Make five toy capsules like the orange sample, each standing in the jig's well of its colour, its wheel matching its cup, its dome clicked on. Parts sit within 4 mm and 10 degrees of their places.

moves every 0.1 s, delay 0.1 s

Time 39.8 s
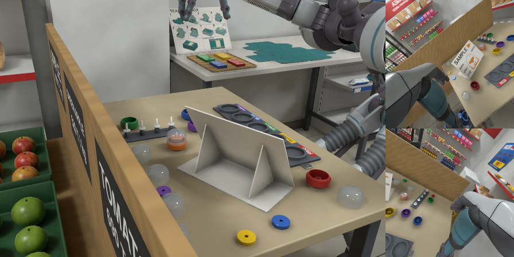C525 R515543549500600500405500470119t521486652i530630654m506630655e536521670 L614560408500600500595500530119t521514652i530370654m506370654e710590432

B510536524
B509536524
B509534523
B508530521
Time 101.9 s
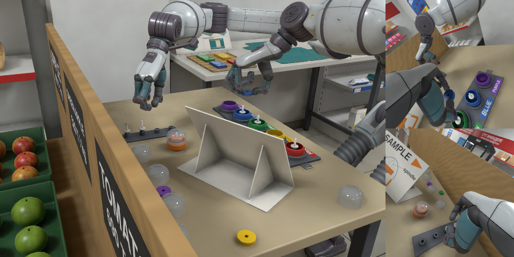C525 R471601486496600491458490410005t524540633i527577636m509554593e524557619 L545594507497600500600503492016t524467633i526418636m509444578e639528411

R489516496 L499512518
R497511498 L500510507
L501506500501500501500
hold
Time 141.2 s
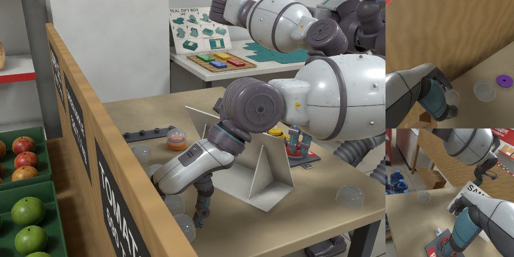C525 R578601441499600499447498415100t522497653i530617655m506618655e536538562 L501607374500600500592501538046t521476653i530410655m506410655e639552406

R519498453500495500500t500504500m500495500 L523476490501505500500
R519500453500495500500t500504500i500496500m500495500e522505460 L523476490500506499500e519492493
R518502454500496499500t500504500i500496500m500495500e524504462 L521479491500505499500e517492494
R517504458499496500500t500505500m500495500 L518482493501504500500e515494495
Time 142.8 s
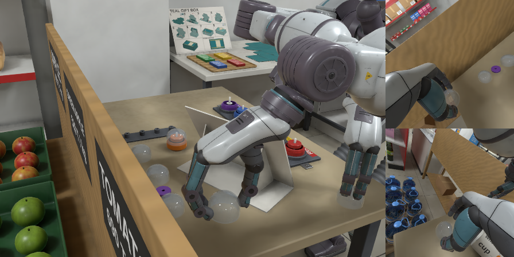C525 R591607408500600500457500410063t521516653i530600654m506600654e552545535 L517591368500600500597500525046t521476653i530410655m506410655e652548401

Rm500501500
R500505500e499506500
R500510500e498517499
R500514500e497524500
R500515500e498520500
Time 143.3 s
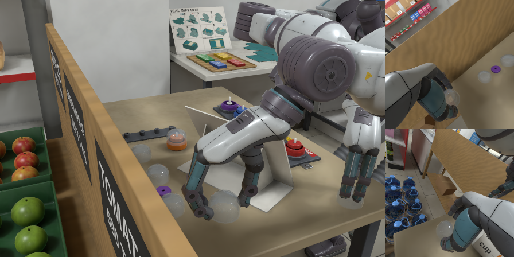C525 R591609408500600500457500410066t521515653i530601654m506601655e551550535 L517591368500600500597500525046t521476653i530410655m506410655e652547401

R500514500
R500511500t500502500i500498500m500498500
R500507500t500506500i500495500m500495500
R500504500t500509500i500491500m500491500
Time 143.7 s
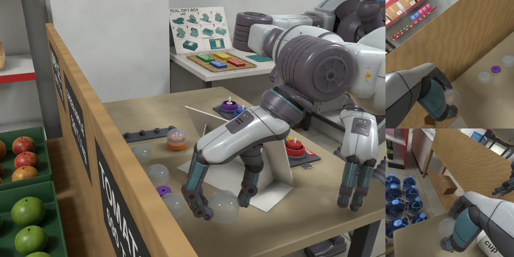C525 R591615408500600500457500410064t521515653i530601654m506601655e551554535 L517591368500600500597500525046t521476653i530410655m506410655e652547401

R500502500t500511500i500489500m500489500
Rt500510500i500489500m500489500
Rt500498500i500501500m500497500
Rt500505499i500498500m500500499
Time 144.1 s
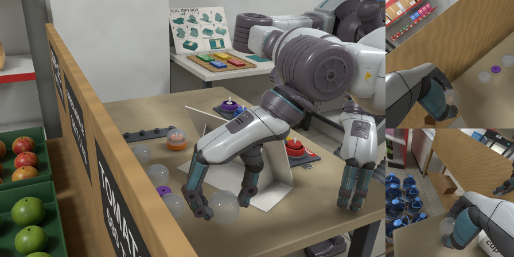C525 R591615408500600500457500410049t521522653i530592654m506591655e551555535 L517591368500600500597500525046t521476653i530410655m506410655e652547401

Rt501513498i500495499m500499499
Rt501519497i500490498m500496498 L504500500
Rt501516497 L510500501500501500500
Rt501517497i500487498m500492498 L520499502500502500500
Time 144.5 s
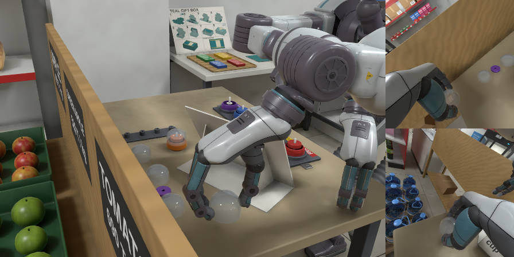C525 R591615408500600500457500410047t521524653i530592654m506592654e551555535 L519591368500600500597500525046t521476653i530410655m506410655e654547401

L529499504500503500500
L539498507500504500500
L546498511501505500500e548504490
R500495501 L549498515501506500500e552504491
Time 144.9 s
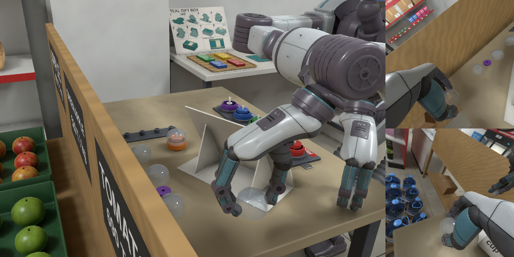C525 R591615408500600500457500410046t521524653i530591654m506591654e551555535 L534591371500600499598500520046t521476653i530410655m506410655e671549397

R499489503 L549499519501506500500e552504496
R495482511500501500500 L548498524501507500500e550506497
R491478521500502500500 L547498528501507499500t500482497i500511498m500506498e547505500
R485477534500504500500 L543498532501507499500
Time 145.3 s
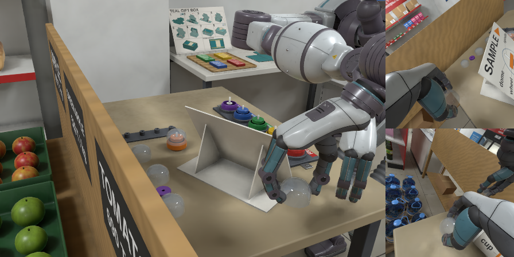C525 R589609412500600500455499410046t521524653i530591654m506591654e548551539 L554590380499600499599501511046t521476653i530410655m506410655e692551396

R482478544500505500500e477483537 L540499535501508499500
R479481549501505500500e476483542 L536500539502508499500
R478483551501506499500e478487542 L533499542502508499500
R478486552501506499500e479491544 L528500546501508499500
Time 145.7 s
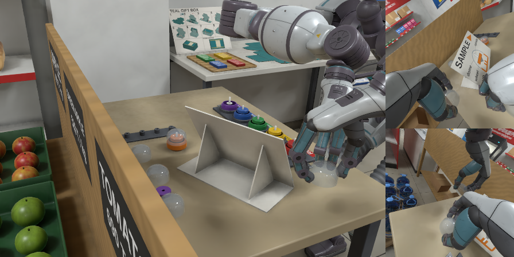C525 R581601432500600499449499414046t521524653i530591654m506591654e538545556 L570590396499600499600501500046t520476653i530410655m505410654e708554397

R478488552501506500500e481491545 L523501548501508499500
R478489552502506500500e483491546 L517501551501508499500
R478489553502506499500e485490548 L512501552501508499500
R477491553501506499500e486494551 L507501554501507500500
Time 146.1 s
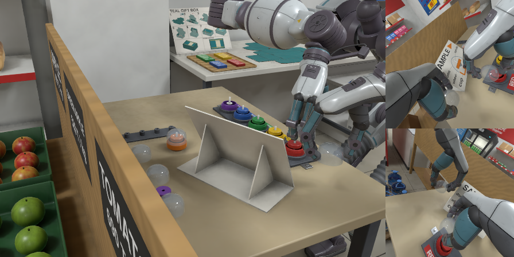C525 R572596453500600499441499419046t521524653i530591654m506591654e530541576 L578590416500600499599500489046t520476653i530410655m505410654e715555398

R477493554501506500500e488496552 L503503554501507500500
R477494553501506500500e491496551 L498503554501507499500
R478496553502506500500e493496552 L495505553501506499500
R478500553502506499500e495500555 L491506552501506500500
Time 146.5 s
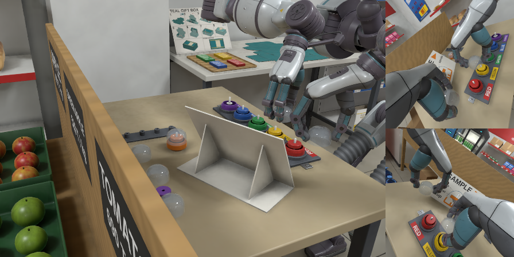C525 R563593476499600499435499424046t521524653i530591654m506591654e526540598 L578592439500600499598500480046t520476653i530410655m505410654e710554398

R478501551501506499500e497503554 L488507548501505500500
R481507544501505500500e499505546 L488511540501504500500
R486512534501504500500e500507535 L490513530501503500500
R492514518 L495513515
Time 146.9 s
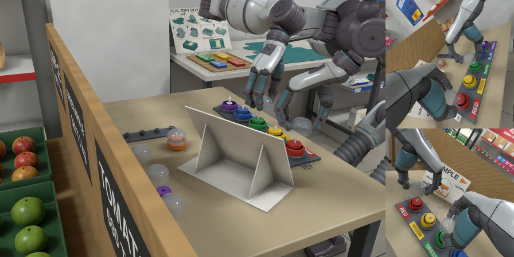C525 R555595494500600499429499429046t521524653i530591654m506591654e525543618 L573596456500600500597500474046t520476653i530410655m505410654e700553396

R497513506 L499511505
R500508500
L500502499
Lt502482497
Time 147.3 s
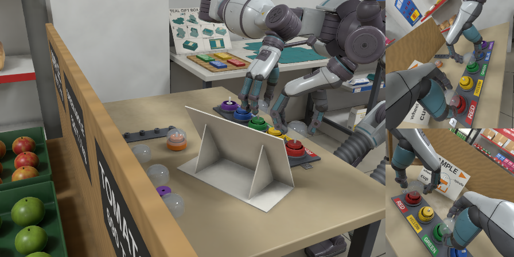C525 R554599496500600500429500430046t521524653i530591654m506591654e525545620 L573599457500600500596501474047t520476653i530410655m505410654e699553396

hold
hold
hold
R500505500t502521496i499486498m501493499 L501505499t502478496i500514497m501507498
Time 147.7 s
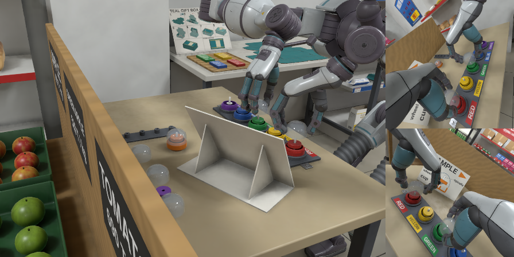C525 R554599496500600500429500430046t521524653i530591654m506591654e525545620 L573599457500600500596500473047t521476653i530410655m505410654e699553396

R501510500t503534491i499478495m501489497 L501510499t503466491i499522494m501512496
R500514500t504538489i499475493m501487496 L501515500t504461488i499525493m501513495
R500515500t504540488i499473493m500485496 L500516500t504459488i499526493m500515496
R500515500i499473492 L500514500t504460488m500515496
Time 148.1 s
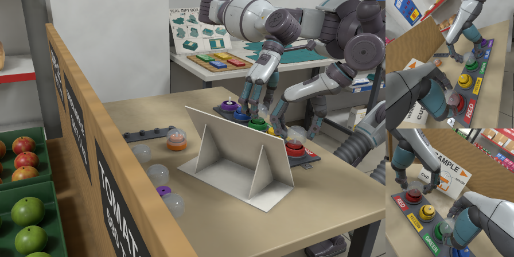C525 R554604496500600500429500430043t522526653i530590655m506590654e524548620 L573604457500600500596500474044t521474653i530410654m506410654e699555396

R500513500e500505498 L500511500t504461488i500526493
R500510500e500501500 L500509500
R501508500e500503499 L500509500
R501511500 L501510500
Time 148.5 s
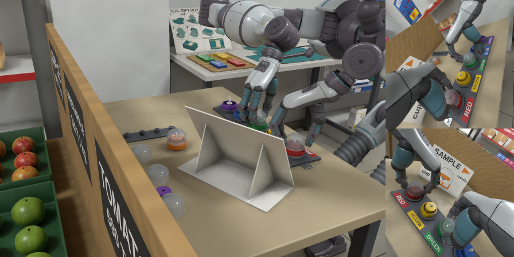C525 R554607496499600499429499430043t522525653i529590654m505589655e524549619 L573607457499600500596501474044t521475653i531411654m505411654e699556396

R500515500 L500514500
R500518500 L500517499
R499516500 L500517498
L500515498
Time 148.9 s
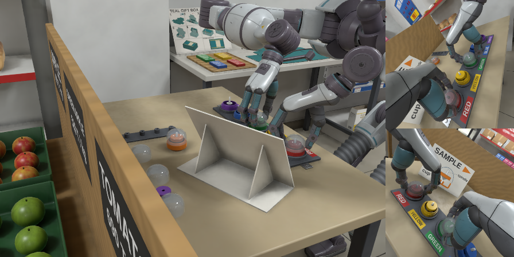C525 R555609496499600498429498430044t522525653i530590654m505589654e524551619 L573609458498600500596502473045t521476653i532410655m505410654e699557396

R499514500 L500514498
R499508500 L500508498
R499501500 L500502498
R499495500 L500495499e500495500
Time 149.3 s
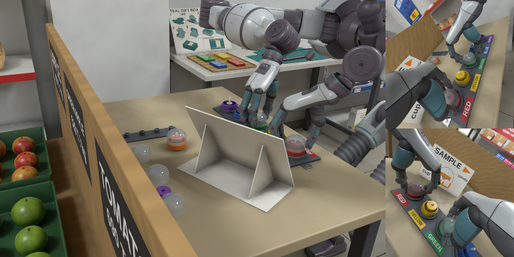C525 R554609496499600499429499430045t522524653i530590654m505590654e524551619 L573609457499600500596501473046t521476653i532410655m505410654e699557396

R500490500 L500490499e500492500
R500490500 L500491500e500494500
R501495500 Le499498500
L500499500
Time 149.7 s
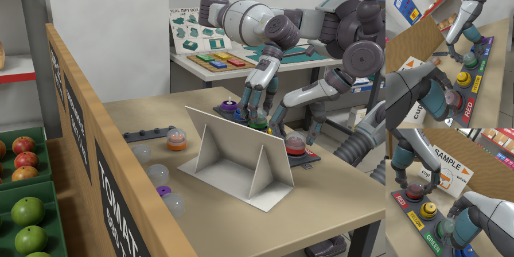C525 R555606496500600500429500430045t522524653i530591654m505590655e524549619 L573606457499600500596501474046t522476653i532410655m505410655e699555396

hold
hold
hold
hold
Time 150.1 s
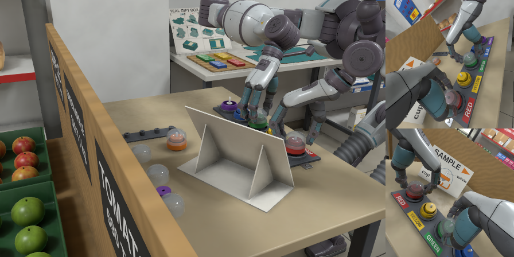C525 R554606496500600500429500430045t522524653i530591654m505590655e524549619 L573606457500600500596501474046t522476653i532410655m505410655e699555396

hold
hold
R500505500t502531492i500480495m501489496e500500500 L500505500t502468492i498521495m501511497
R500509500t501511498i500493499m500496499e500503499 L500510500t501489498i499507499m500504499
R500508500t500499500i499500500m500501500e500503499 L500509500t500501500i501500500m500499500
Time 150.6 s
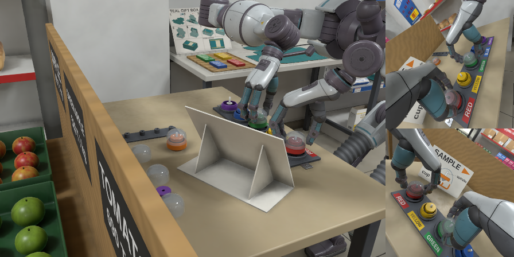C525 R554607496500600500429500430046t522524653i530591654m505590655e524550619 L573607457500600500596501473047t521476653i531410655m505409655e699555396

R500505500i499501500 L500504500i501500500
Rm500501500 Lt499501500i500500499m500499500
R500501500t500499500i500501500m500501500 Lt499501500i500499500m500499500
R500498500t500498500i500503500m500504500 L500497499t500503500i500497500m500497500
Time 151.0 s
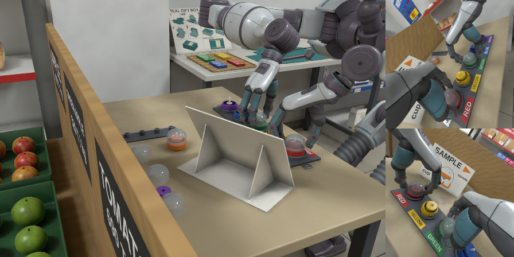C525 R554609496500600500429500430050t522521653i530593655m505592655e524550619 L573608457499600500596501473051t522479653i532407655m505407655e699555396

R500494500t500494500i500508500m501508500 L500490499t500506500i499494500m500493500
R500487500t499492500i500511500m501509500 L500478500t500507500i498490500m501490500
R499481499t499494500i500507500 L499468499i498493500m501493500
R494475497t500498500i500502500e502485500 L495457497500499500500t500502500i499497500m501498500
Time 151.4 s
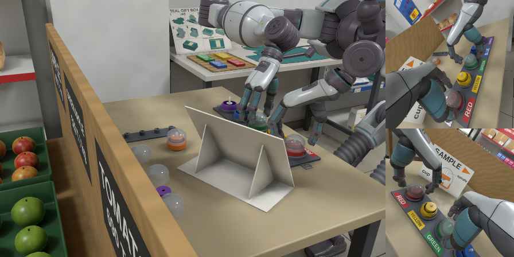C525 R554605495500600500429500430065t522515653i530602655m506600655e524548619 L573602457499600500596501474065t522485653i531399655m505399655e699553396

R486473493i500498500e502483500 L490452493500497499500
R475477488t500501500e502487497 L482451488500496499500i500501500
R468483484e501494494 L476454483500494500500
R463488481e500498493 L469459478500493500500
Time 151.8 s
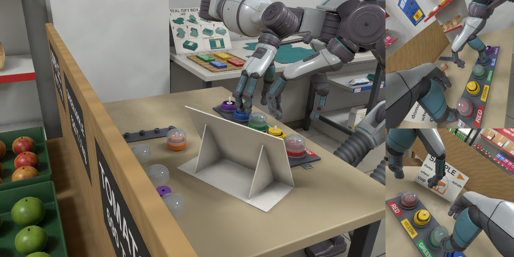C525 R547595492500600500429500430066t522514653i530601655m506601655e525543618 L568583453500600500597500478067t521486653i530398655m506399655e693547396

R461492481e500499491 L465465475500491500500
R461496481 L462472473499490500500
R460497481 L459478471499490500500e468485504
R461499481 L457484469499489500500e468485505
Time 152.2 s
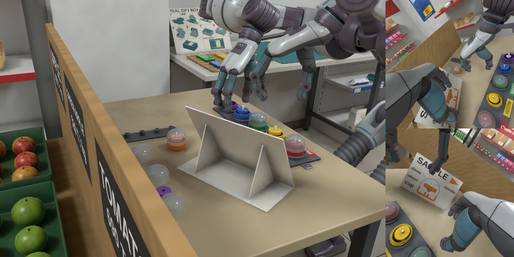C525 R531592484501600501429501430066t522514653i530601655m506602655e525543614 L553569443500600501600500491067t522486653i530399655m506399655e680541397

R461501481 L456489468499488501500e467487506
R461502481 L455495467499488501500e467492506
R461502481 L454499466499489501500e465494507
R461504481 L455506467499489501500e464496508
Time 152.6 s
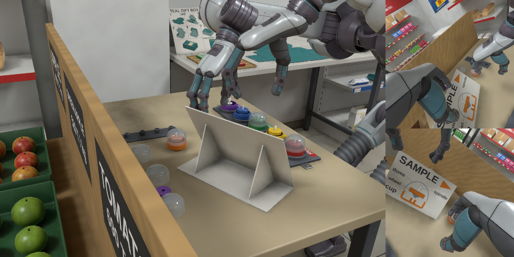C525 R515592476501600501429501429066t522514653i530601655m506602655e525544608 L534564429501600501600499507067t522486653i530399655m506399655e665537400

R461505481 L455510467498488501500e465497509
R461506481 L456516468498488501500e466501509
R461506481 L457519469499489501500e465502510
R462507481 L460527470499490501500
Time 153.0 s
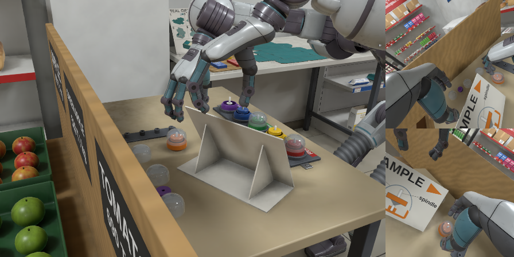C525 R499593468501600501429501429066t522514653i530601655m506602655e525547599 L516568416501600501597499523067t522486653i530399655m506399655e650536404

R463509481 L462532472498490501500
R462510481e503507476 L466538474498491501500
R463513481 L470543478499492501500
R466514483 L477548482499494501500e481517506
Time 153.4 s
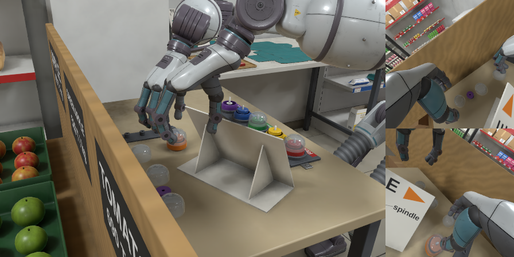C525 R483597460501600501429501429066t522514653i530601655m506602655e526550588 L501581405501600501593499536067t522486653i530399655m506399655e638541408

R471515485 L483551487499496501500e486517504
R479516490 L490546492498497501500
R487517494 L495539496
R494513497 L499528499
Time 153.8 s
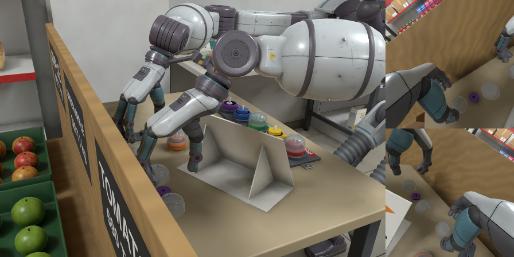C525 R472603454501600500429501429066t522515653i530601655m506602655e528555580 L494600400501600500591499542067t522486653i530399655m506399655e633548409

R499509499 L500517500
R500505501500501501500 L500508500
R500502501
hold
